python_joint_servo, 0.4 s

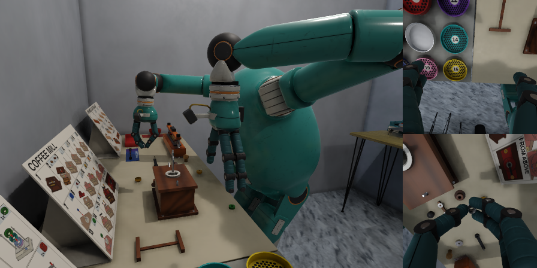R joints 104 46 -69 108 90 -93 106, 447 -48 188, 5 -2 -100, 93 -37 6, 2, tips 0 -10 145, 12 7 146, -12 10 147. L joints 92 123 -66 132 -68 83 -58, 312 404 251, 0 1 -100, 0 -100 -1, 126, tips 0 75 145, 12 -74 147, -12 -74 147. Torso joints 428. Base. Camera 486 840 442, -28 -93 -24, -96 28 2
right.servo_j([1.819, 0.805, -1.206, 1.884, 1.563, -1.630, 1.856])
right.gripper.move(0.002)
right.move_thumb(0.000, -0.010, 0.145)
right.move_index(0.012, 0.007, 0.146)
right.move_middle(-0.012, 0.010, 0.147)
left.servo_j([1.600, 2.155, -1.151, 2.299, -1.195, 1.450, -1.013])
left.gripper.move(0.126)
left.move_thumb(0.000, 0.075, 0.145)
left.move_index(0.012, -0.074, 0.147)
left.move_middle(-0.012, -0.074, 0.147)
torso.move(0.428)
base.move(0.000, 0.000, 0.000)

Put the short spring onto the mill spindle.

right.servo_j([1.971, 0.609, -1.169, 1.894, 1.678, -1.692, 2.096])
right.gripper.move(0.000)
right.move_thumb(0.000, -0.005, 0.143)
right.move_index(0.012, 0.003, 0.145)
right.move_middle(-0.012, 0.004, 0.145)
left.servo_j([1.600, 2.156, -1.151, 2.300, -1.195, 1.449, -1.013])
